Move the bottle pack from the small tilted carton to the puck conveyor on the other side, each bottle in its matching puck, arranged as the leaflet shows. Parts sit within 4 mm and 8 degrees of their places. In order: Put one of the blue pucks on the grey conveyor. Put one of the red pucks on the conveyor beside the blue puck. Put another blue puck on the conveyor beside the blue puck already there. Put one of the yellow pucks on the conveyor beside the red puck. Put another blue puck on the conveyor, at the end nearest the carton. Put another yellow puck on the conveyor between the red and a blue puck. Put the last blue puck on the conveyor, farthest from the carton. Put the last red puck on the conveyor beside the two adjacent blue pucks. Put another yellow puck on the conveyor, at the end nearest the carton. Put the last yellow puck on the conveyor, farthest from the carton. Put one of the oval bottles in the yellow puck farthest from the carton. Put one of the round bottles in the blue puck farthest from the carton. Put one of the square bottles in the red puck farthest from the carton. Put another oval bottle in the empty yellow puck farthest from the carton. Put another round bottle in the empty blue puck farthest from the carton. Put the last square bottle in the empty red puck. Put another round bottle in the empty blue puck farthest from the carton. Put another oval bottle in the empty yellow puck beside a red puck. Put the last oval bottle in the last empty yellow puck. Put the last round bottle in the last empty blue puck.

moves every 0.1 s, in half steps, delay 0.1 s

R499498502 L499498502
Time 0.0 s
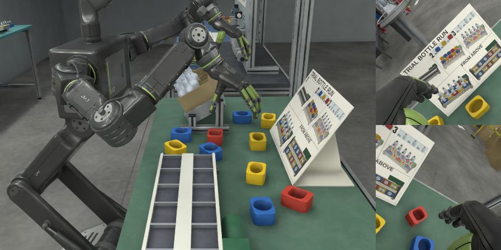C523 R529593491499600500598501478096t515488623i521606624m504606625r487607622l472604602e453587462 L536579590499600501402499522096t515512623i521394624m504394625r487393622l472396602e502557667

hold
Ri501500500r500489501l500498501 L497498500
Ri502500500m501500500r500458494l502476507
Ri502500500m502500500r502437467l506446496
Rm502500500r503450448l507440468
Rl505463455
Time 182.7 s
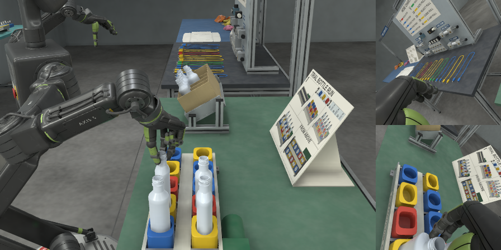C523 R481606451500600500551500586016t515530624i524561625m506560625r490542556l478542551e405586439 L404579697520595523436531429096t515512623i521394624m504394625r487393622l472396602e314579683

R502510501
hold
hold
hold
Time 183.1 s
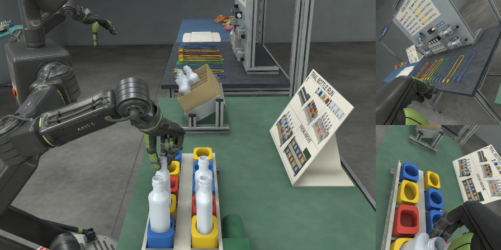C523 R481608451501600501551499586016t515530624i524561625m506560625r490542556l478542551e404587439 L404579697520595523436531429096t515512623i521394624m504394625r487393622l472396602e314579683

Rt501511497i499494498m500495498
Rt500499500i500499500m500499500
Rt500498500i500502500m500502500
Rt500496500i500504500m500504500
Rt500494500i500509500m500510500r500499502l500499501
Rt500494500i500508500m500509500r500497503l501497503
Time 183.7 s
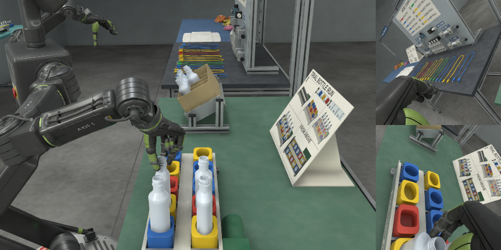C523 R481609451501600501551499586023t515526624i524564625m506564625r490542556l478542551e404587439 L404579697520595523436531429096t515512623i521394624m504394625r487393622l472396602e314579683

Rt500498500i500505500m501505500r500499506l501498505
Ri500501500r500499504
R500490503r500500503l500500502
R500476503r500500502l500500503
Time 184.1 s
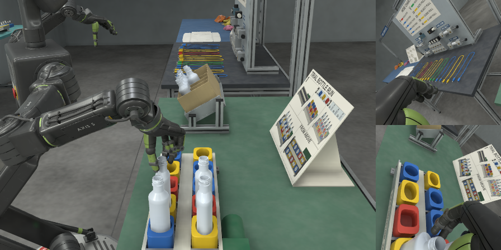C523 R481608451501600501551499586033t515523624i524571625m506570625r490540562l479539556e404587439 L404579697520595523436531429096t515512623i521394624m504394625r487393622l472396602e314579683

R501464511r500500502
R502456527r500500502l500500503
R502464555r500500502e513500500
R501480585r500500502
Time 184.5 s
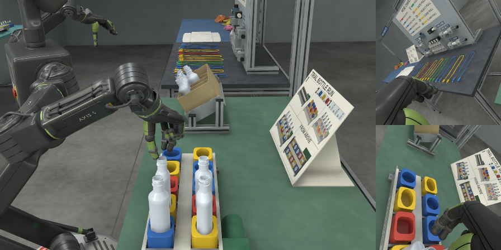C523 R481601455501600501551499586033t515523624i524570625m506570625r490540564l478539559e406585439 L404579697520595523436531429096t515512623i521394624m504394625r487393622l472396602e314579683

R500492602
R499500607
R500502610
R503502609
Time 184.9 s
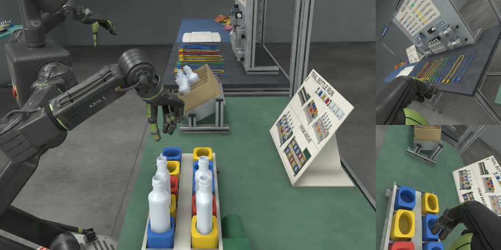C523 R481600476501600500551500586033t515523624i524570625m507570625r490540566l478539559e407585439 L404579697520595523436531429096t515512623i521394624m504394625r487393622l472396602e314579683

R503502609e539496503
R501502608
R501502608
R501502608
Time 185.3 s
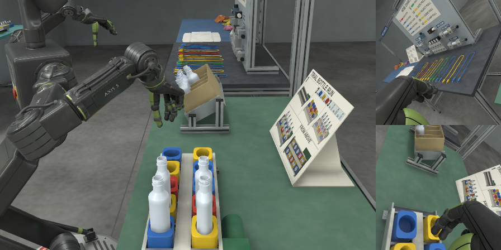C523 R481600500501600500551500586033t515523624i524570625m507570625r490540566l478539559e415583439 L404579697520595523436531429096t515512623i521394624m504394625r487393622l472396602e314579683

R501502608
R501502608
R499502607
R499502607504502495500
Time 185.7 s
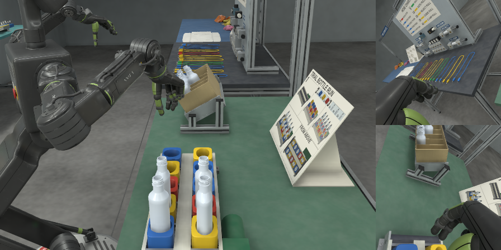C523 R481601523501600500551500586033t515523624i524570625m507570625r490540566l478539559e431579442 L404579697520595523436531429096t515512623i521394624m504394625r487393622l472396602e314579683

R499502607503504490500
R497502607502506488500
R497500607502506488500e596488569
R498500608503508487500
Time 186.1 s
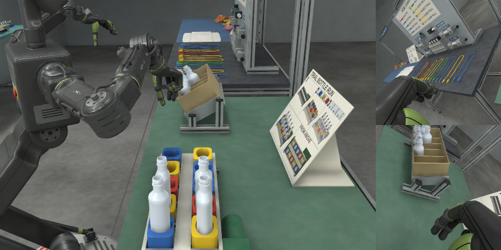C523 R481602547507600500553496584033t515523624i524570625m507570625r490540566l478539559e452578453 L404579697520595523436531429096t515512623i521394624m504394625r487393622l472396602e314579683

R498502606502508484500
R496504604502508484500
R496502604502508484500
R497500607502508484500
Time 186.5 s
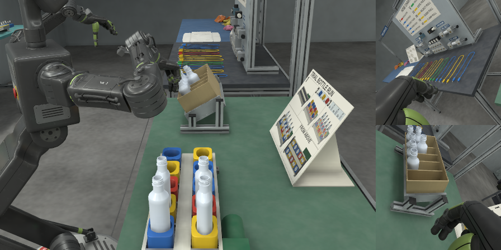C523 R482602570518598500557489581033t515523624i524570625m507570625r490540566l478539559e472575474 L404579697520595523436531429096t515512623i521394624m504394625r487393622l472396602e314579683

R497502607502510484500
R496502604502510484500e536486631
R496502604504508482500e522482627
R496502604504508482500
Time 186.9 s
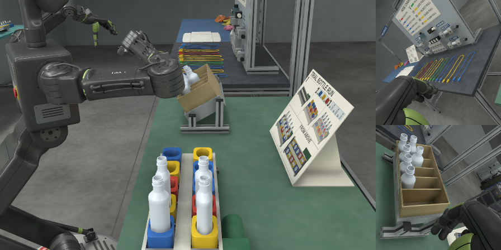C523 R482603594530596500561481577033t515523624i524570625m507570625r490540566l478539559e483572503 L405579697520595523436531429096t515512623i521394624m504394625r487393622l472396602e314579683

R498502603502508484500
R498502603501508486500
R498502603501506486500
R498502603501506486500e473494608
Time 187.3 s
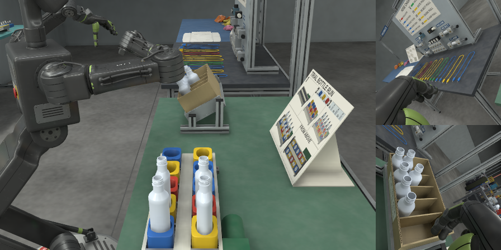C523 R482603618540592498563473573033t515523624i524570625m507570625r490540566l478539559e484570530 L404579697520595523436531429096t515512623i521394624m504394625r487393622l472396602e314579683

R500506600503506487500e467496599
R503508592503506487500e463504591
R507514572502504491500e471512566
R512520543501502496500e483510535
